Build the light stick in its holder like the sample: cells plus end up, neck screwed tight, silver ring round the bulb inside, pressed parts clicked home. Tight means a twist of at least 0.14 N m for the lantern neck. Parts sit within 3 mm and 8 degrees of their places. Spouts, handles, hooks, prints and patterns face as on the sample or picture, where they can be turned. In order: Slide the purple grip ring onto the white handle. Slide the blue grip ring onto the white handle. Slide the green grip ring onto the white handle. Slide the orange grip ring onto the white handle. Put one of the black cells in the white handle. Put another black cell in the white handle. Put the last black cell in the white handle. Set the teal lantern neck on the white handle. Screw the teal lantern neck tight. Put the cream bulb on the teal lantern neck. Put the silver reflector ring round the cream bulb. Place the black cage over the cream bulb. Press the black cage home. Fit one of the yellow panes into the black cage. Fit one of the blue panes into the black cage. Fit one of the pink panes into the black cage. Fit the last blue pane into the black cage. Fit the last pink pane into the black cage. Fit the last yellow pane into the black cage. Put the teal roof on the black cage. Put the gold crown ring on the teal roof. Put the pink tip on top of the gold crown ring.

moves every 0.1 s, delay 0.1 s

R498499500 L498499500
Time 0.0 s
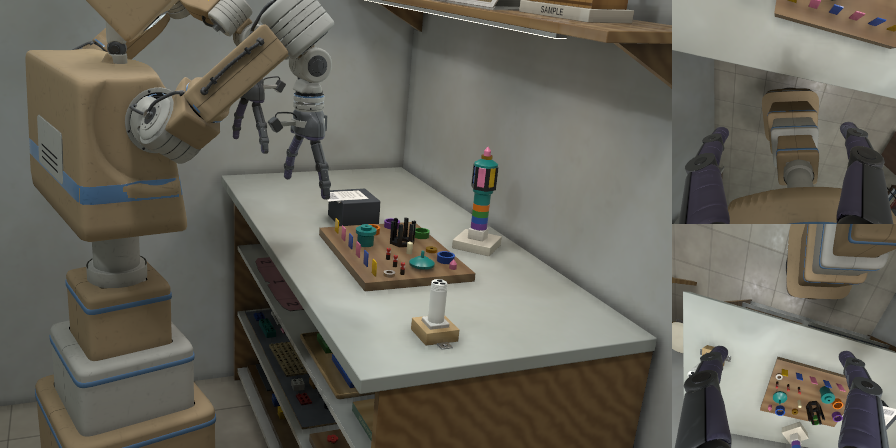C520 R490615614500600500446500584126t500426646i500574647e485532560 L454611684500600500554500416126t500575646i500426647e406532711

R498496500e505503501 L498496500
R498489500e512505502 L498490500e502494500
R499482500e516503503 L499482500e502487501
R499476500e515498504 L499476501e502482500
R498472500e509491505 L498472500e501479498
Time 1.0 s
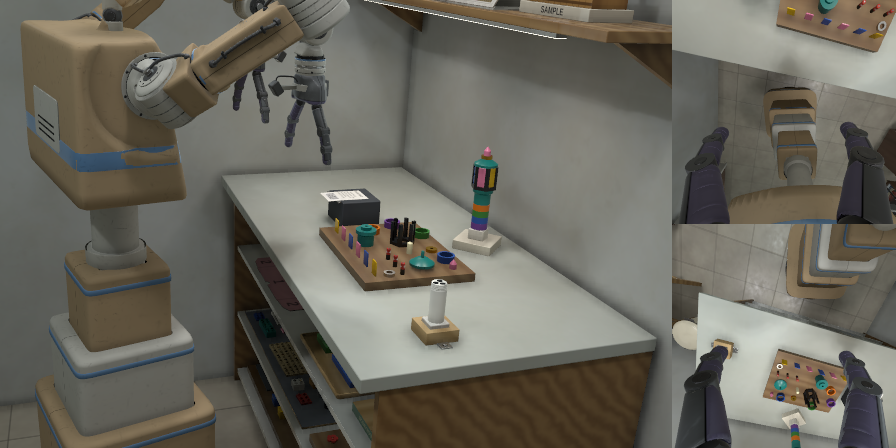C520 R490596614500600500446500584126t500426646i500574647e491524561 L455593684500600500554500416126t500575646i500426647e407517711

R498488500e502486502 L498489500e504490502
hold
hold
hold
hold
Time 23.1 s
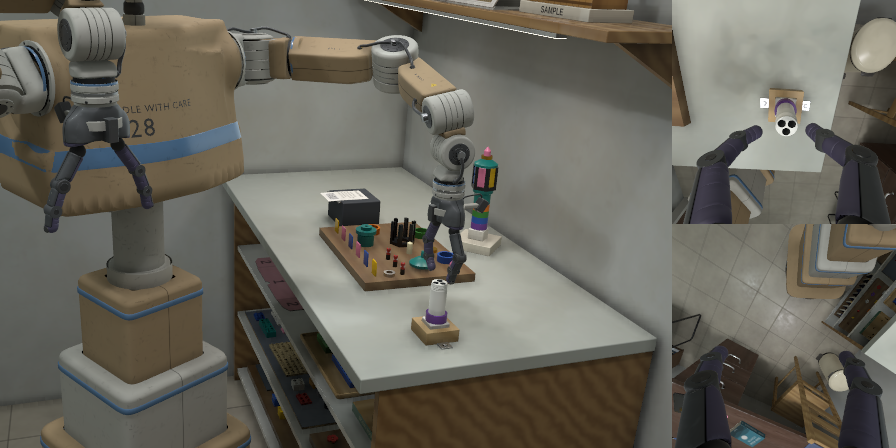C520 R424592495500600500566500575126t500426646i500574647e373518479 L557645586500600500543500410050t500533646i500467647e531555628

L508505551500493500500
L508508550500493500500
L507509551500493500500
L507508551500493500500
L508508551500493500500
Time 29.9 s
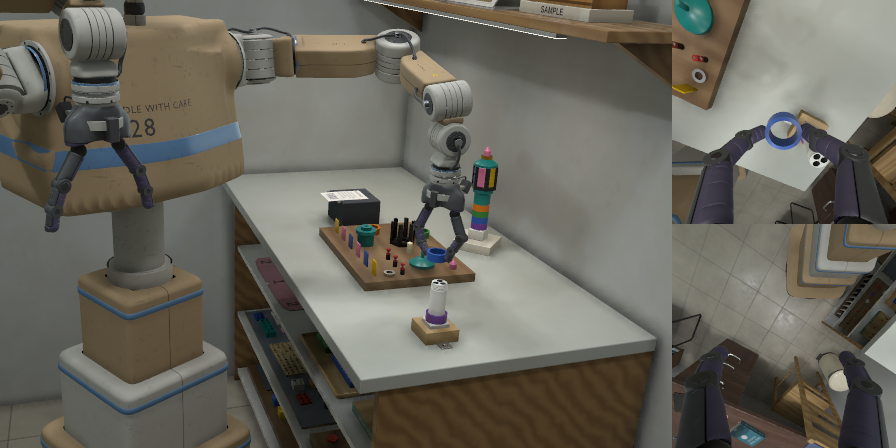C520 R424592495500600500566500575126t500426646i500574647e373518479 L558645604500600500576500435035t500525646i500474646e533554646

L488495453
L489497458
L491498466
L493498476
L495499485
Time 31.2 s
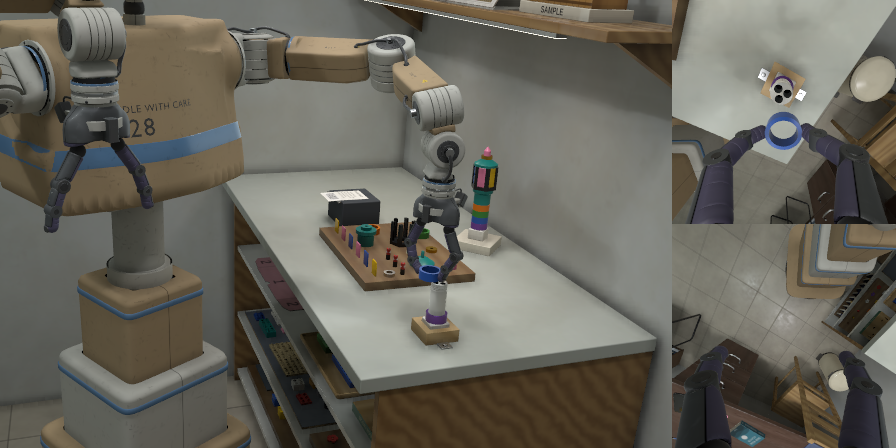C520 R424592495500600500566500575126t500426646i500574647e373518479 L551643575500600500576500435035t500526646i500474646e529554620

hold
hold
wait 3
L503500508
L508502514500500499500
L511503517499500499500
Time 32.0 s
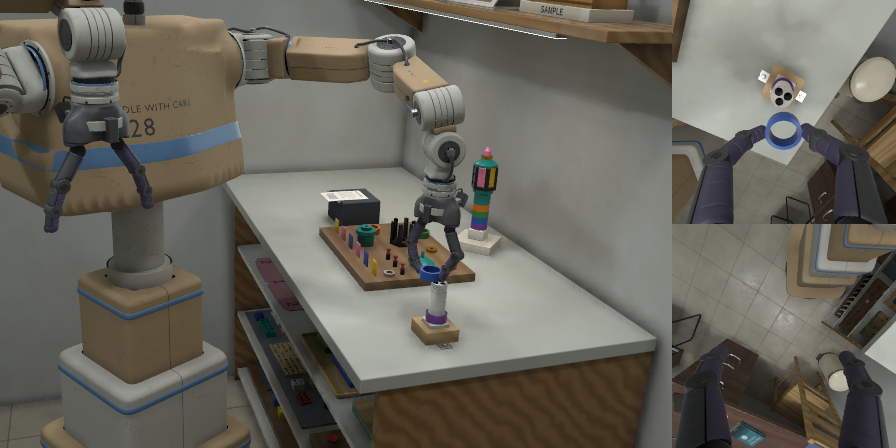C520 R424592495500600500566500575126t500426646i500574647e373518479 L551643576500600500576500434035t500526646i500474646e529554622

L510504516499500499500
L506505511
L502506505
L500507502
L499507501
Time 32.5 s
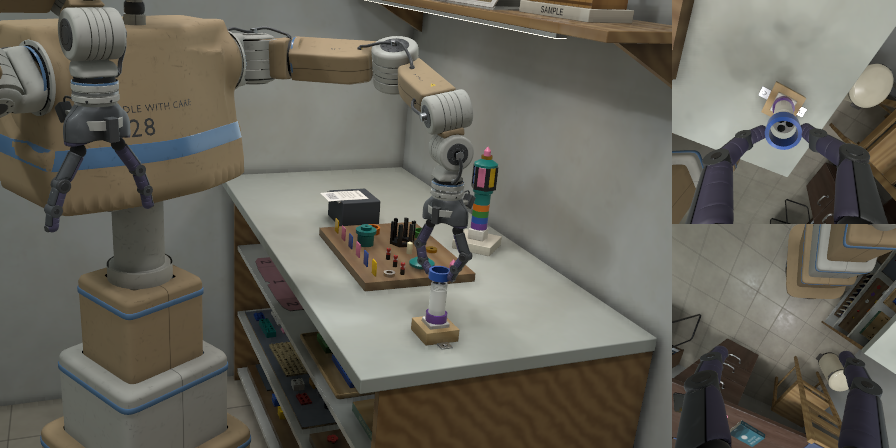C520 R424592495500600500566500575126t500426646i500574647e373518479 L557646582501600499576499435035t500526646i500474646e531556626

L499508501
L499511501
L498516501
L498521501
L499522501
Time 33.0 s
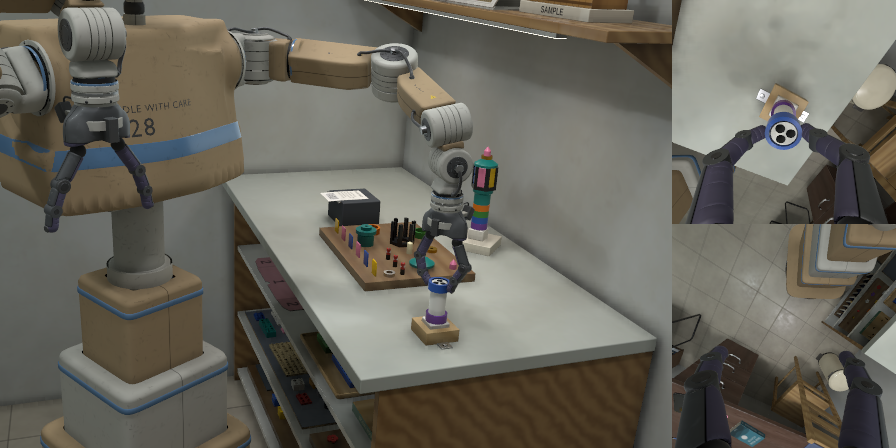C520 R424592495500600500566500575126t500426646i500574647e373518479 L557653583501600499576499435035t500526646i500474646e530560625

L499521501
L499516501
L499510501
L498504501
hold
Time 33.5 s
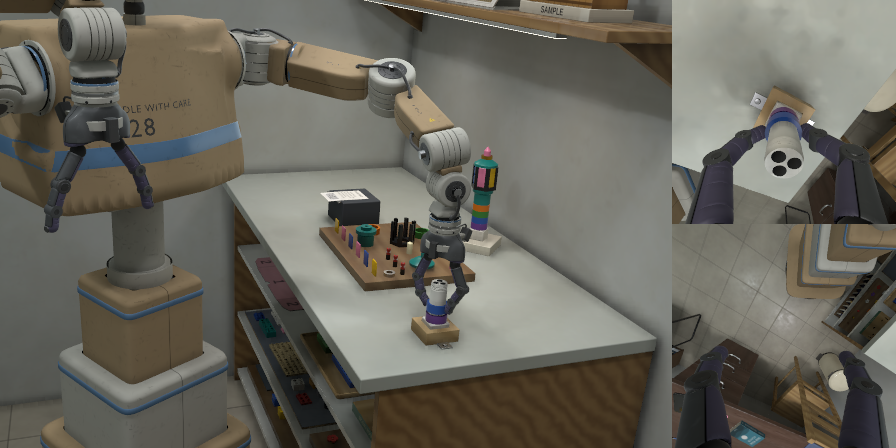C520 R424592495500600500566500575126t500426646i500574647e373518479 L557663583501600499576499435035t500526646i500474646e529567623

hold
Lt500489496i500515496
Lt500496499i500505499
Lt500501500i500499500
Lt500503500i500497500
Lt500505500i500495500
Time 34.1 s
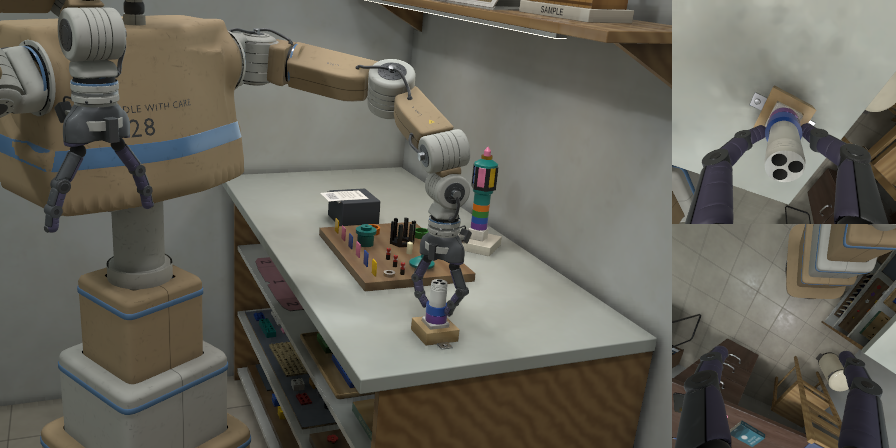C520 R424592495500600500566500575126t500426646i500574647e373518479 L557664583501600499576499435037t500527646i500473647e529567623

Lt500507500i500493500
Lt500505500i500496500
hold
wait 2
L499497501
L499491501
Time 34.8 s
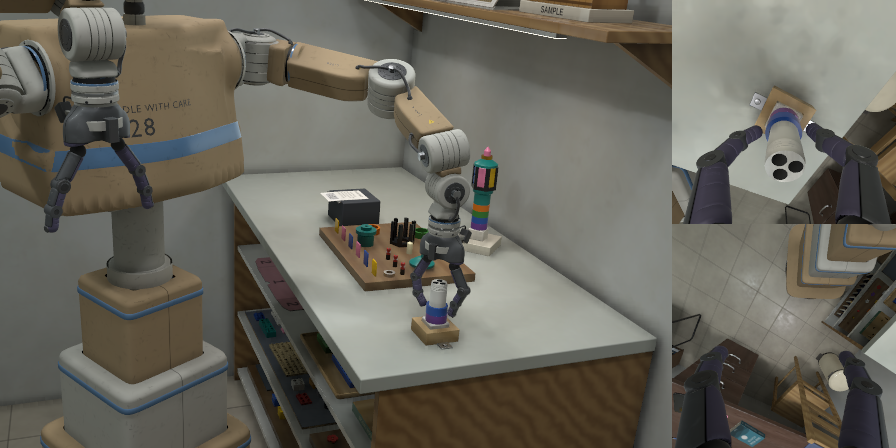C520 R424592495500600500566500575126t500426646i500574647e373518479 L557664583501600499576499435050t500534646i500467647e529567623

L499483501
L498472501
L499462501
L501461504501501499500
L505466508501503499500
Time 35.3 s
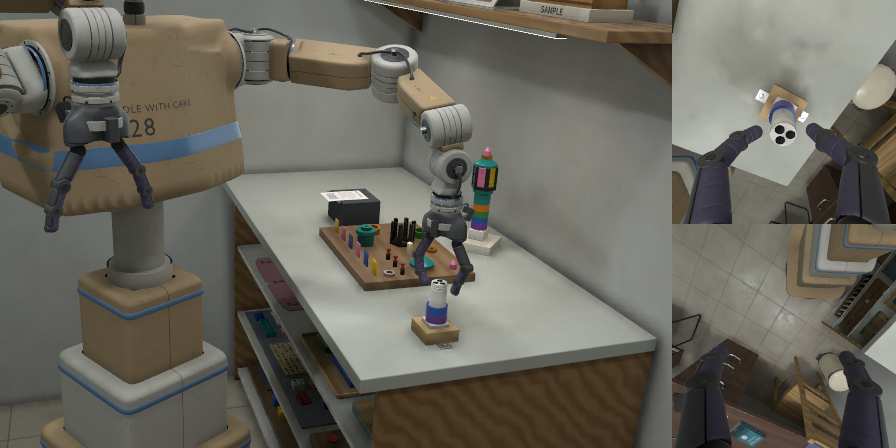C520 R424592495500600500566500575126t500426646i500574647e373518479 L557650583502600499575498434050t500534646i500467647e530560626

L514481517503508496500
L524496527505512494500
L530503533505514492500
L530505534505514491500
L531506536505515491500
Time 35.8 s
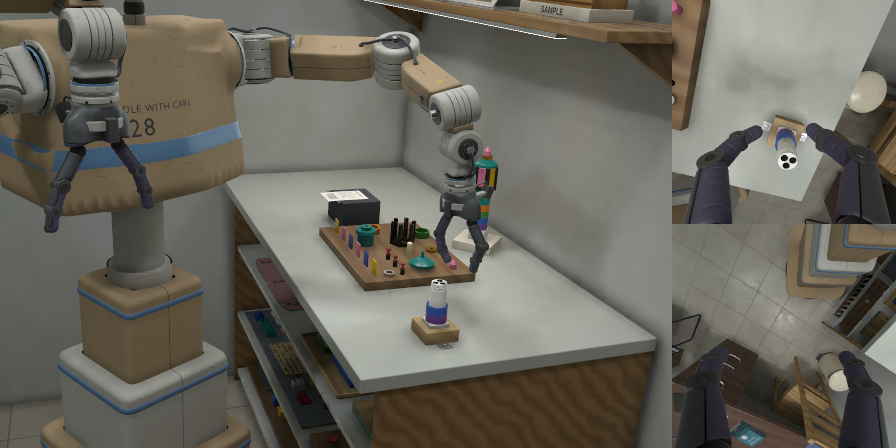C520 R424592495500600500566500575126t500426646i500574647e373518479 L569645595512599504562496421050t500534646i500467647e532554631

L531505536505515491500
L531505535505515491500
Re501500500 L531505534506515491500e501508516
L531505534506515491500e501513517
L530505534505515491500e501513519
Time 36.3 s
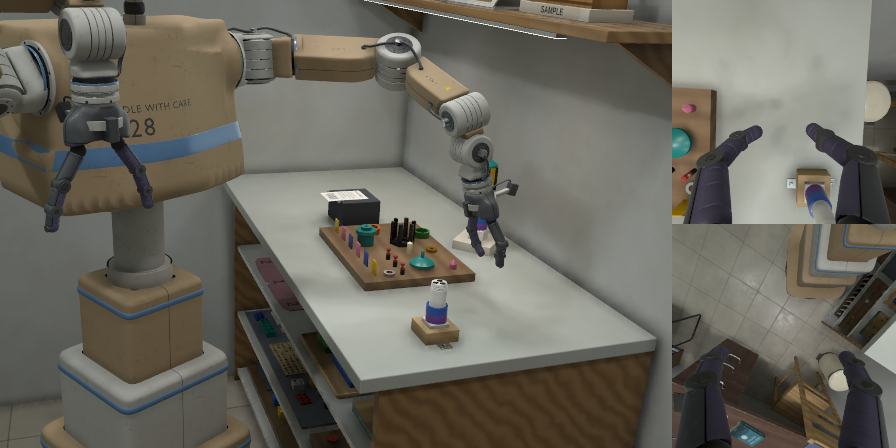C520 R424592495500600500566500575126t500426646i500574647e373518479 L586648611528596507539496408050t500534646i500467647e533556641

L526503531504513492500e500511518
L522502527504511493500e499507513
L515503519503508495500
L510500512502505496500
L504498505
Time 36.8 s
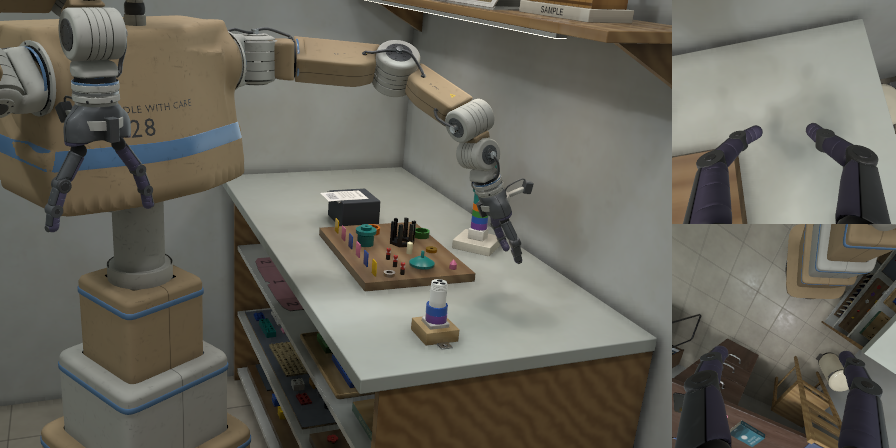C520 R424592495500600500566500575126t500426646i500574647e373518479 L600651627541591507517500401050t500534646i500467647e533561650

L500498502500501499500
hold
hold
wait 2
L498498499
L498498498
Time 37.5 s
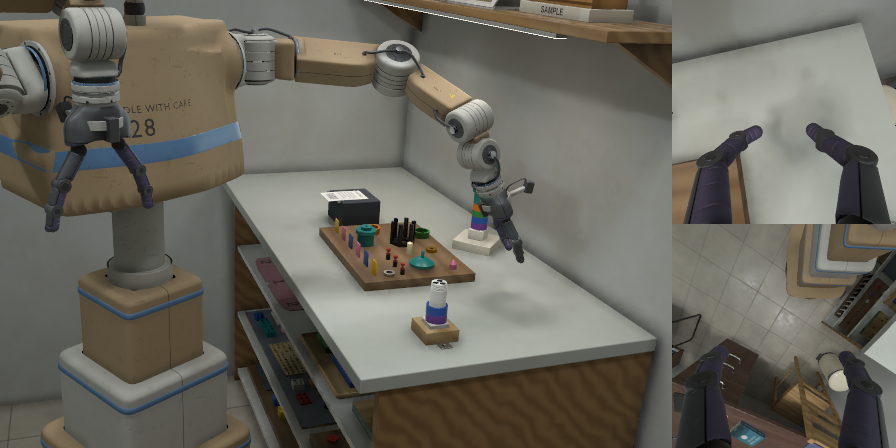C520 R424592495500600500566500575126t500426646i500574647e373518479 L602651628543590507515500401050t500534646i500467647e533561651

hold
hold
hold
B500499503
L498498500 B502498513
B504496527
